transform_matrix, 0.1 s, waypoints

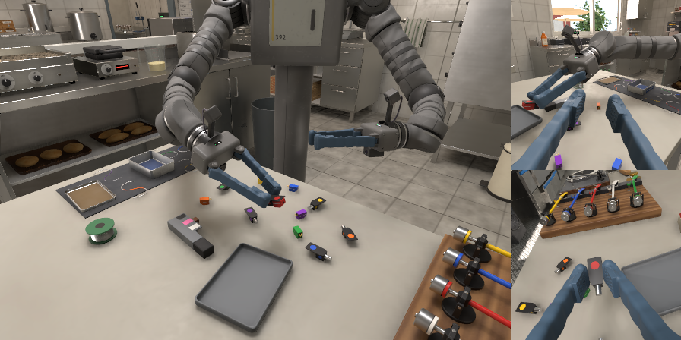R 760 -18 104, 43 82 -38, 87 -49 -6, 18. L 600 75 155, 26 -97 0, -95 -26 -17, 28. Camera 1241 33 415, -87 -13 -47, -15 99 -1
right matrix: 0.241 0.870 0.430 0.760 0.307 -0.488 0.817 -0.018 0.921 -0.065 -0.384 0.104; gripper: 0.018
left matrix: -0.167 -0.951 0.259 0.600 -0.047 -0.255 -0.966 0.075 0.985 -0.173 -0.003 0.155; gripper: 0.028

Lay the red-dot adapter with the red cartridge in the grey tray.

right matrix: 0.345 0.716 0.607 0.801 0.282 -0.696 0.660 -0.024 0.895 -0.057 -0.442 0.091; gripper: 0.000
left matrix: -0.168 -0.951 0.260 0.600 -0.046 -0.255 -0.966 0.075 0.985 -0.174 -0.001 0.155
